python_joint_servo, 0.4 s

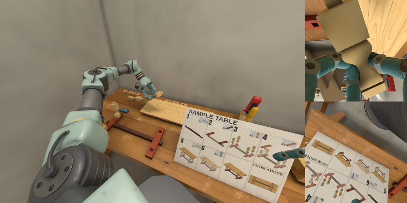R joints 112 35 -74 120 -108 132 112, 352 -135 326, 0 0 -100, -37 93 0, 142, tips 0 -82 147, 71 41 147, -71 41 147. L joints 108 66 -113 56 -74 100 1, 530 488 204, 21 -57 -79, 73 63 -27, 12, tips 0 22 145, 13 -6 142, 3 -3 143. Torso joints 332. Base. Head 45 35. Camera 88 64 584, 58 58 -57, 70 -71 0
right.servo_j([1.946, 0.613, -1.285, 2.101, -1.878, 2.299, 1.956])
right.gripper.move(0.142)
right.move_thumb(0.000, -0.082, 0.147)
right.move_index(0.071, 0.041, 0.147)
right.move_middle(-0.071, 0.041, 0.147)
left.servo_j([1.881, 1.149, -1.978, 0.981, -1.285, 1.748, 0.015])
left.gripper.move(0.012)
left.move_thumb(0.000, 0.022, 0.145)
left.move_index(0.013, -0.006, 0.142)
left.move_middle(0.003, -0.003, 0.143)
torso.move(0.332)
base.move(0.000, 0.000, 0.000)
head.move(0.778, 0.605)

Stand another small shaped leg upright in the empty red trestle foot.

right.servo_j([1.946, 0.614, -1.285, 2.102, -1.878, 2.298, 1.956])
left.servo_j([1.882, 1.149, -1.979, 0.982, -1.286, 1.748, 0.017])
left.gripper.move(0.011)
left.move_thumb(0.000, 0.001, 0.134)
left.move_index(-0.010, 0.005, 0.127)
left.move_middle(0.025, 0.014, 0.120)
base.move(0.003, -0.017, 0.132)
